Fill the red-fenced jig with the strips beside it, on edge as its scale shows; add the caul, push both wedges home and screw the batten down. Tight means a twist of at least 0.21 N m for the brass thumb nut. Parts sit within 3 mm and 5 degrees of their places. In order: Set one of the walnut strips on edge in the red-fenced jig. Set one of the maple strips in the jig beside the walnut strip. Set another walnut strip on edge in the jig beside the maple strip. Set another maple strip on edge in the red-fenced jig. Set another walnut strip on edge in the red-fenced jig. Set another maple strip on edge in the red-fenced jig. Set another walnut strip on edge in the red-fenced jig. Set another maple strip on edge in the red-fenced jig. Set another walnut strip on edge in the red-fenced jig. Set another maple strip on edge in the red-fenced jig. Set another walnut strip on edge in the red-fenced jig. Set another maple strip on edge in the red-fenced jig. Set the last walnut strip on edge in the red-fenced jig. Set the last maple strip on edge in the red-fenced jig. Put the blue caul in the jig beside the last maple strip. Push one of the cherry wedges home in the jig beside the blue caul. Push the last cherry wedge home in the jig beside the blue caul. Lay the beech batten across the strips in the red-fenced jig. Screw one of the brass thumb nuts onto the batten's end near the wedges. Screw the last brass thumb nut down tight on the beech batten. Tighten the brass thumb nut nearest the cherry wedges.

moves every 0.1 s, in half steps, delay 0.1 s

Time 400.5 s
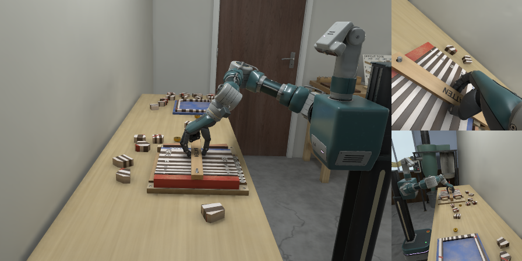C519 R503610514500600501400500502036t514521625i524572626m506572626r490543555l478542550e549554593

R502484501t501496500e506488502
R500466506500498500500m500503500r500498507l501498506e512480508
R495454520500494500500i499501500l500499503
R485460556500486500500r500500502l501498503
R477478593500478500500r500500502l501499503
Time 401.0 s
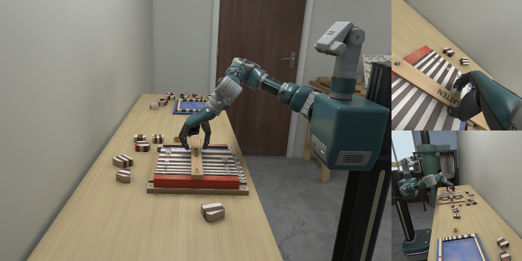C519 R502603516500600501400500500045t515516625i524576626m507577626r490541562l478540556e552550595

R472490613499472502500r500500502
R472496615499472502500e569534583
R472500613500472500500r500500502l500500501e564530566
R472498613500472500500e561530557
R472498613500470500500
